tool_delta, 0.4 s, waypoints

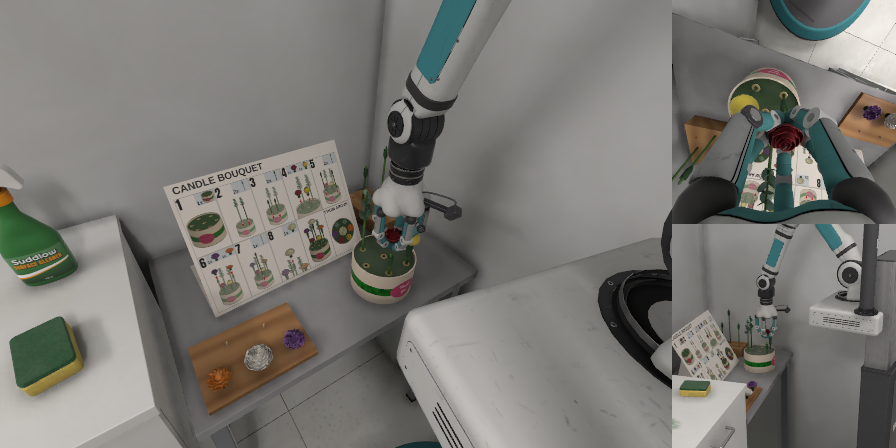R 129 445 509, 0 100 0, -100 0 5, 10, tips 0 -12 146, 12 -3 147, 8 11 146, -8 10 147, -12 -3 146. Camera 628, 1 62 78, 100 -2 0

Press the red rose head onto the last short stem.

R499501510500500500490t500509495i481507487m490487490r512483488l519505488
